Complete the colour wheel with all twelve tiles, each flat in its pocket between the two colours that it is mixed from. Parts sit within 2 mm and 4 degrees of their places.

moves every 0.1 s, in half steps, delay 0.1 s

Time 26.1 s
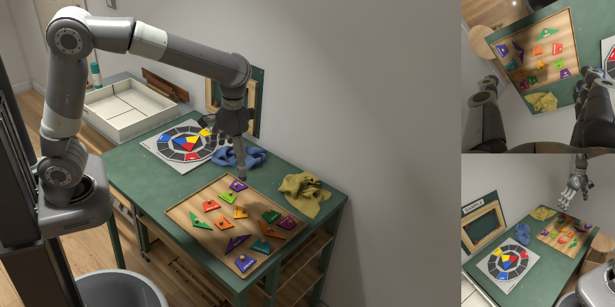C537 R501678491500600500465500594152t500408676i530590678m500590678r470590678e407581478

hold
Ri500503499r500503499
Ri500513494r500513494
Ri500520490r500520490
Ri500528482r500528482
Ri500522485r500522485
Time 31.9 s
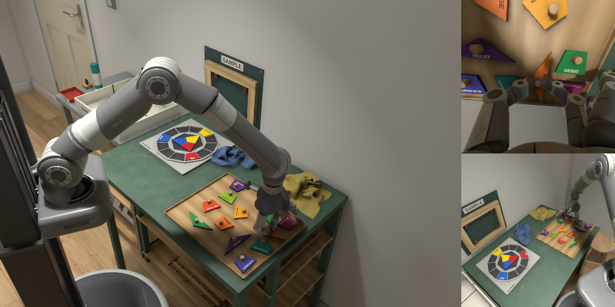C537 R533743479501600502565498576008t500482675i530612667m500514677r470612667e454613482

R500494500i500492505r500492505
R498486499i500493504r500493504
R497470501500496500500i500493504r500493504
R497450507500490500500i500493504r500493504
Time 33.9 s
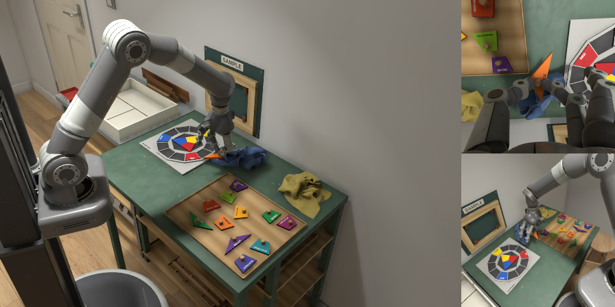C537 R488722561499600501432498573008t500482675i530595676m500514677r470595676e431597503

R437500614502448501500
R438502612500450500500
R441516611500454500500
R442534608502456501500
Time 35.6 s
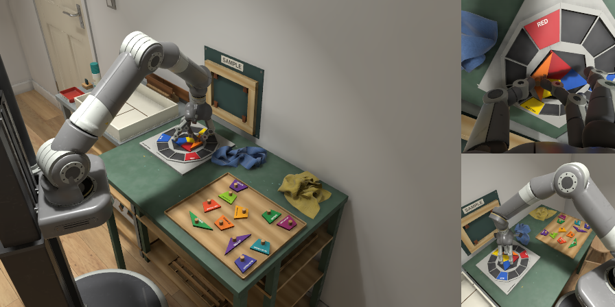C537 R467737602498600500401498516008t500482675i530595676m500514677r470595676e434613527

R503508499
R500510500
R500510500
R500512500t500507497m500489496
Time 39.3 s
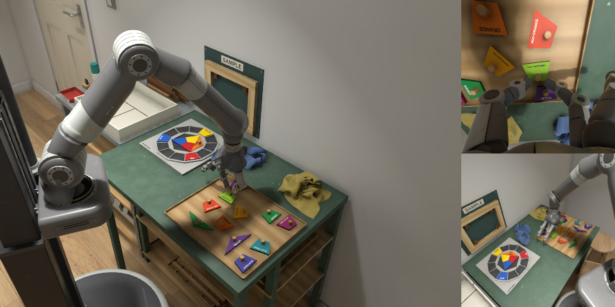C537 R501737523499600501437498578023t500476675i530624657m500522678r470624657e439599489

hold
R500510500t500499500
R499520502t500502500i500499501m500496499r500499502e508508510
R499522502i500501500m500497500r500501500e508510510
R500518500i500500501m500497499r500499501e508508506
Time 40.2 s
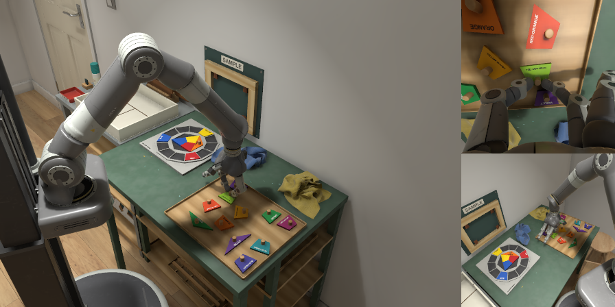C537 R501742523499600501437498578013t500480675i530618662m500516677r470618663e442601491

R500502500t500502499i500506495m500497499
Rt500506497i500502498m500490496r500499501
Rt500510496i500498502m500484493r500493506
Ri500492506
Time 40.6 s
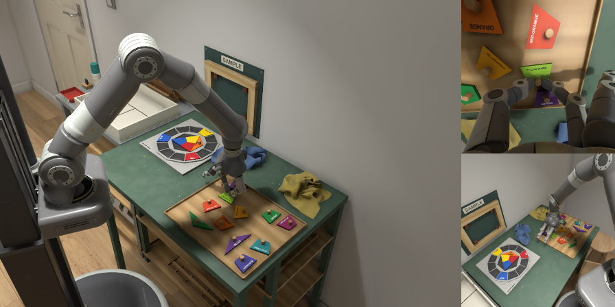C537 R501742523499600501437498578010t500482675i530621660m500515677r470623658e442601491

Rt500510497i500492506m500485494r500492506
Ri500492506m500485494r500492506
R500500500i500492505r500492506
R498492499t500510496i500492505r500492505
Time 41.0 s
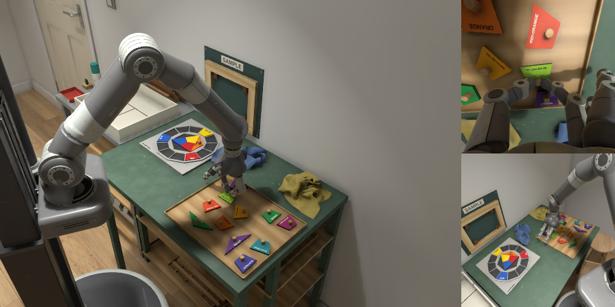C537 R501742523499600501437498578008t500483675i530613666m500514677r470614665e442601491

R497480501500502500500i500492505r500492505
R497462507500512500500i500492505
R494446517500522500500i500493504r500494503
R482444545500536500500
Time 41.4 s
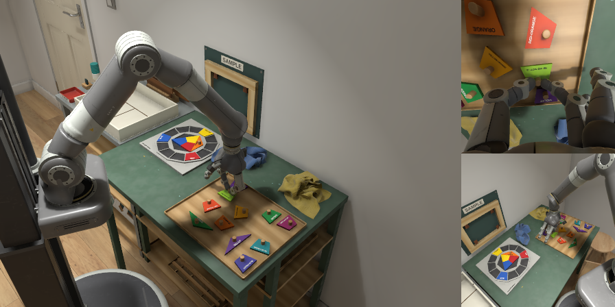C537 R500738524499600501440498580008t500483675i530604672m500514677r470605671e439599491

R471452573500550500500r500495502
R464468589500560500500i500498500r500495502
R461482595499564502500r500495502
R462492593500564500500i500498501r500496502
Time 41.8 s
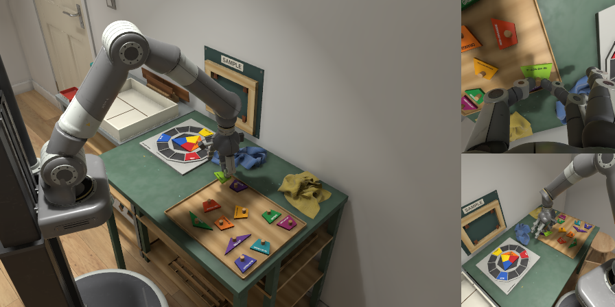C537 R494728541500600502478498597008t500483675i530598675m500515677r470598675e429595501

R463500591500564500500i500497501
R464500589502564501500
R466500585502566501500
R467500582500566500500
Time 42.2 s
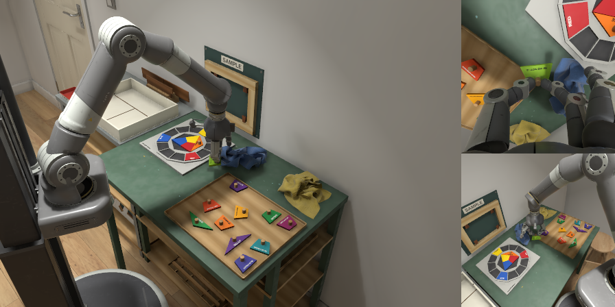C537 R487727559500600502521498598008t500483675i530595676m500515677r470595676e426596510

R466500584500564500500
R466500584500564500500
R467500582501564498500
R465500581503564499500
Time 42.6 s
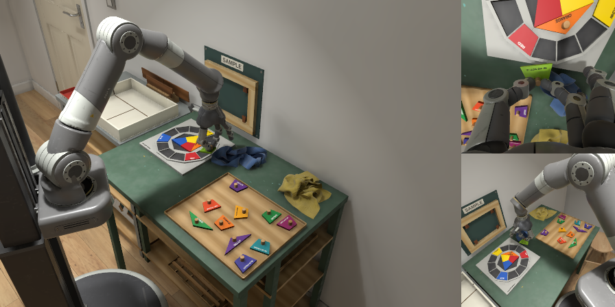C537 R479727579501600501570499572008t500483675i530594676m500515677r470595676e419601525

R465500583502566501500
R466500585500566500500e466530561
R465500587500564500500
R462500593500564500500
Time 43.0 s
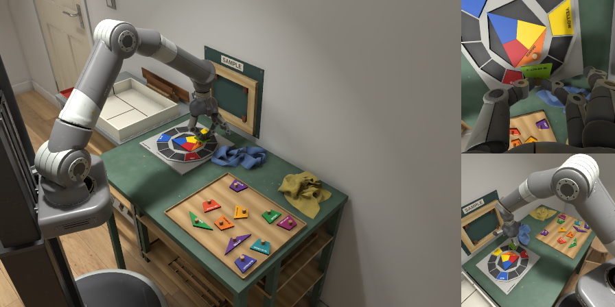C537 R471727598502600500596498529008t500483675i530594676m500515677r470595676e412607537

R463502595501564498500
R460508603503564499500
R458516602503562499500
R468530575500550500500
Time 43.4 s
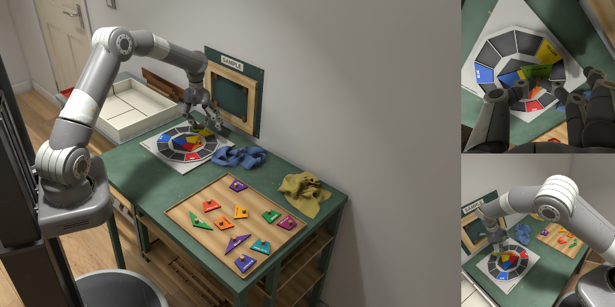C537 R463728620502600500598498480008t500483675i530594676m500514677r470595676e406620551

R482542545500534500500
R494536517503516499500
R501524503
R501514498
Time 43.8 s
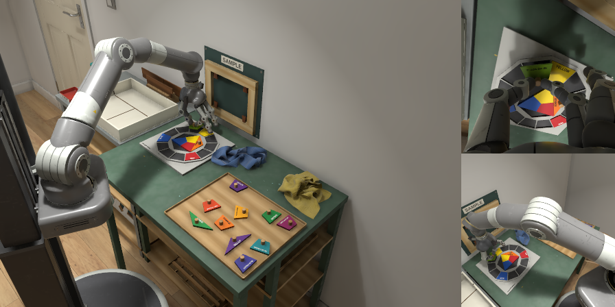C537 R459736629502600499591498459008t500483675i530594676m500514677r470595676e405627556

R501508498
hold
hold
hold
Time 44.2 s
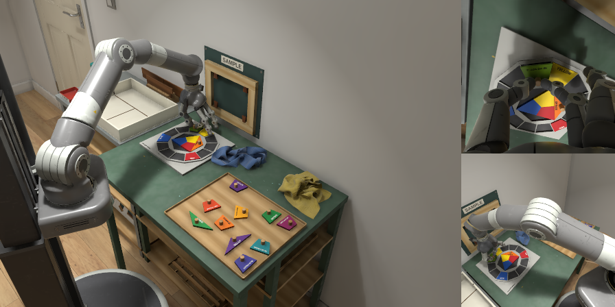C537 R459737629502600499591498460008t500483675i530594676m500514677r470595676e405627556

hold
R500500500500502500500
hold
hold
R500502500
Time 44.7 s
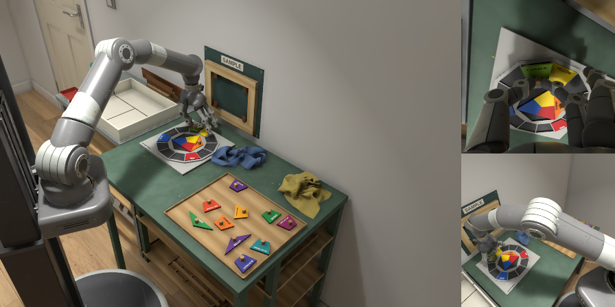C537 R459737629502600500591498459008t500483675i530594676m500514677r470595676e405627556

R500506500
R500508500
R500510500502500501500
R500510500
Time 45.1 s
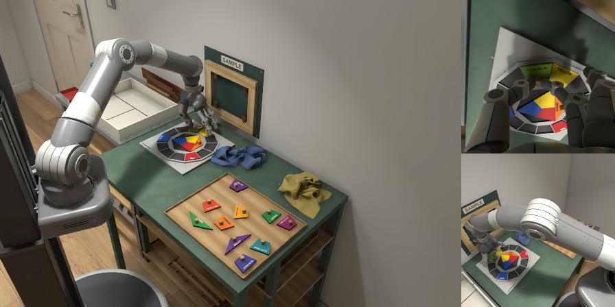C537 R459739629502600500591498459008t500483675i530594676m500514677r470595676e405628556

R500508500t500507497m500488495
R500506500t500502499m500496499
Rt500499500m500501500
Rt500498500m500502500
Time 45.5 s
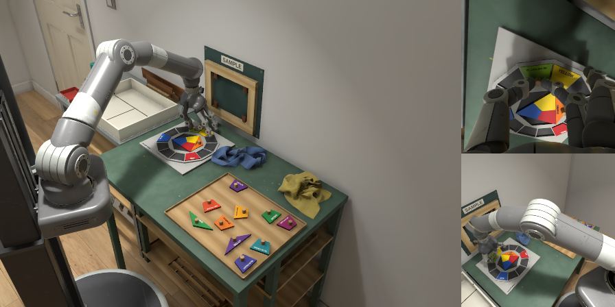C537 R459740629502600500591499459011t500482675i530594676m500516678r470595676e406628557

Rt500497500m500503500
Rt500496500m500504500
Rt500494500i500514493m500505500r500514492
Rt500493500i500517491r500517491
R498500499t500493501i500521488r500517490
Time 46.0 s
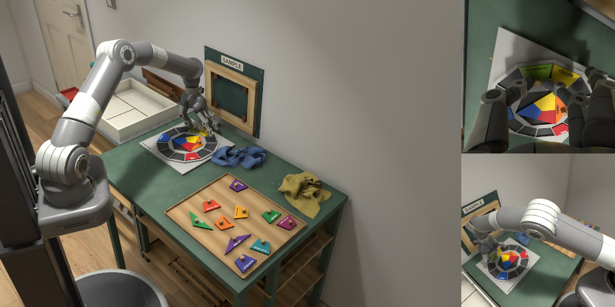C537 R459741629502600500591499459019t500478675i530601673m500520678r470601673e406628557

R498488499i500518488r500516489
R501472498t500496501i500513490m500501500r500513490
R508452493500502500500t500500501i500507494r500510492
R520440480500504500500t500502500i500504496r500506495
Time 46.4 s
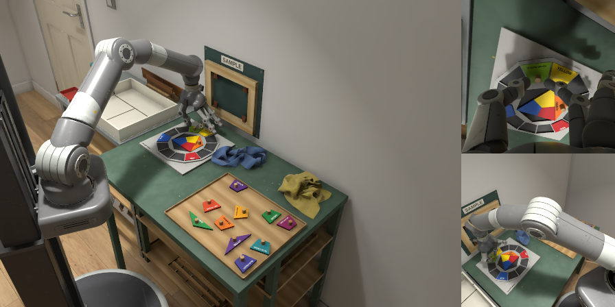C537 R459736628502600500591499459026t500473676i530621660m500522678r470620661e406627556

R544450452499506502500i500505496
R570468424497508501500
R583486408498512499500
R583496404500512500500t500501500i500501499
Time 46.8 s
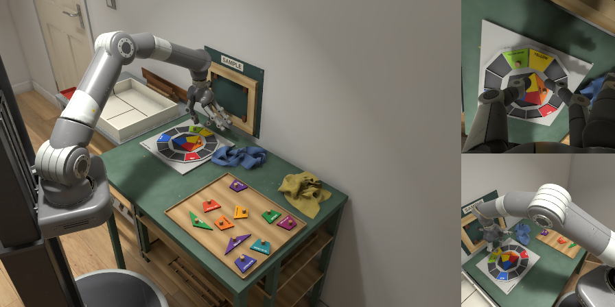C537 R471727616502600500589498454025t500474676i530624657m500522678r470625657e408619550

R579500398500512500500
R576500392500514500500
R568498388498516499500
R562498388498514499500
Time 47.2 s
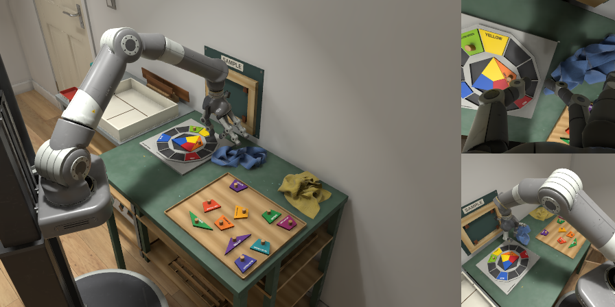C537 R488727593502600500583499445024t500475676i530625657m500522678r470625657e416613541

R555500384500514500500e520478465
R548500379500514500500e517478464
R541500376498514499500e516476459
R535500375498514499500
